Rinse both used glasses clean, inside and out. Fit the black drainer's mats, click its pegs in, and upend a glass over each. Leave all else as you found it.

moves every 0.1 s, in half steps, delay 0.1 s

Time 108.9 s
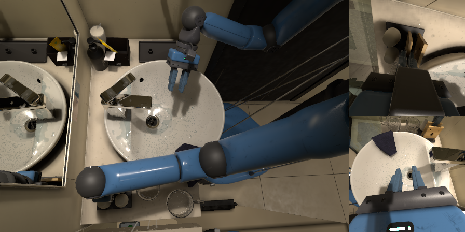C571 R517680334482569430405469495028e603666383 L464707256500600498494502600008e542652272

L502470501
L504450500498502504500
R502498501 L511442501497508512500
L521442503495518524500
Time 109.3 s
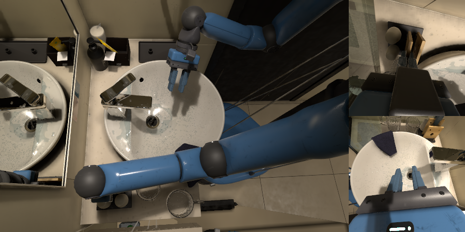C571 R517680334482569430405469495028e603666383 L464701256499600498495502600007e543652272

L533448505491526538500
L543450507488532548500
L552444516487544556500
L563440530488554558500
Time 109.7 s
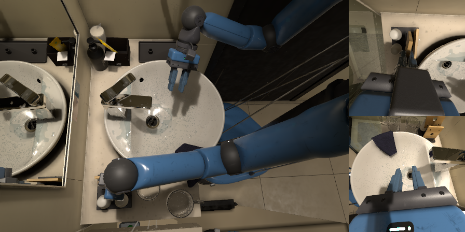C571 R517680334482569430405469495028e603666383 L472687257467594494515511598007e568665276

L574450555496564551500
L578466579501570540500
L576486596504570524500
L572502605506570512500
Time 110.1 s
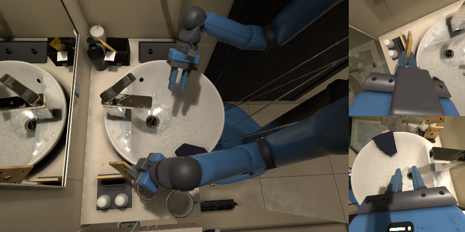C571 R518680334482569430405469495028e603666383 L486678268439579512548525584007e590669280

L566512607507568508500
L562518607510566507500
L559522604510562507500
L558524601508560506500
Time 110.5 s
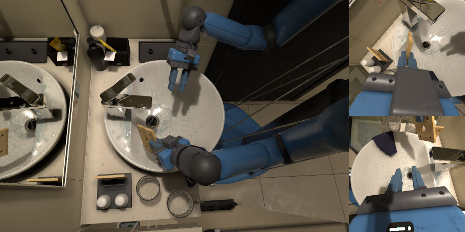C571 R517680334482569430405469495028e603666383 L503680294450572548584527547007e605668284

L555526595508556506500
L547526587508550506500
L537520566506538505500
R499502497 L526514543505526503500
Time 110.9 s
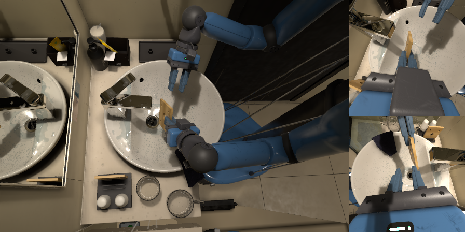C571 R518680334482569430405469495028e603666383 L513685312467568566594529516007e608668283

R498510490 L512508521504514502500
R496518480 L504502506
R494524475
R493526472
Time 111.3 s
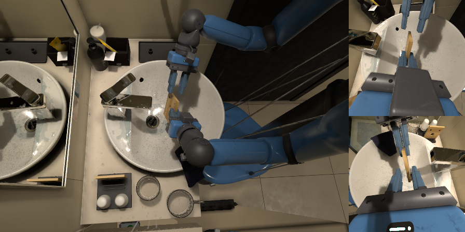C571 R517683332482569430405470495028e603666382 L516687318475566571595531505007e608668283

R494524475
R496518480
R499510488
hold
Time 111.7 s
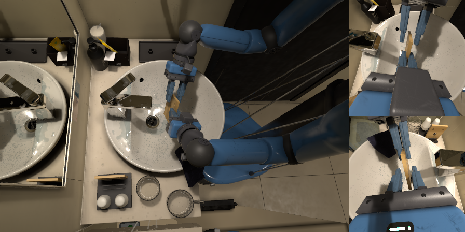C571 R516687327482569430405469495028e603666381 L516687317475566571595531505007e608668283

R500500500
hold
hold
hold
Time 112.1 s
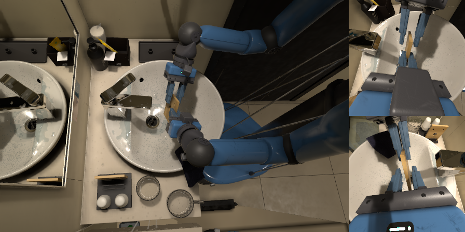C571 R516688326482569430405469495028e603666381 L516687317475566571595531505007e608668283

hold
R499500502
hold
hold
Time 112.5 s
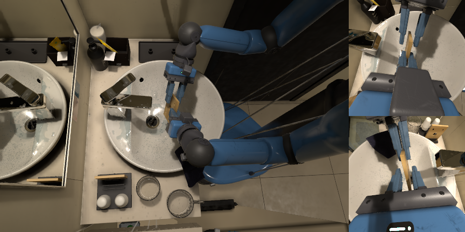C571 R515688327482569430405469495028e603666381 L516687317475566571595531505007e608668283

hold
R500498500500500500472
hold
hold
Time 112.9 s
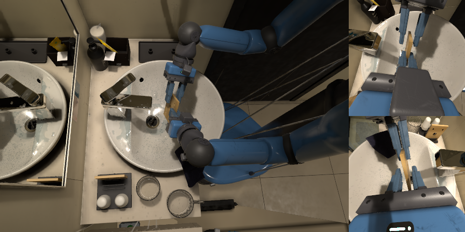C571 R515688327482569430405469495028e603666381 L516687317475566571595531505007e608668283

hold
hold
hold
hold
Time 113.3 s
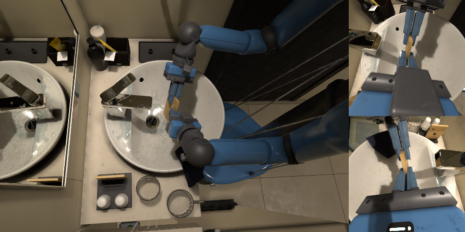C571 R515687327482569430405469495007e603666381 L516687317475566571595531506007e608668283

hold
hold
hold
L500500500500500500515
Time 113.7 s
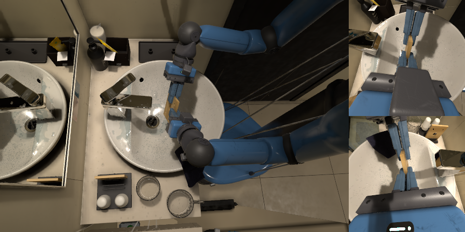C571 R515688327482569430405469495007e603666381 L516687317475566571595531506007e608668283

hold
hold
hold
hold
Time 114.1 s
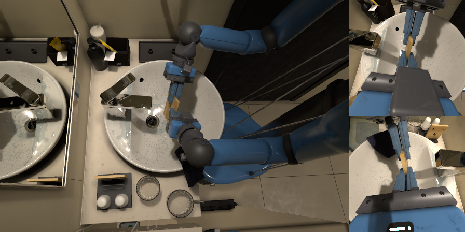C571 R515688327482569430405469495007e602666381 L516687317475565571595531506016e608668283

hold
R504492511 L503492493
R507476528 L509478477
R502472552504504506500 L508470464499498497500
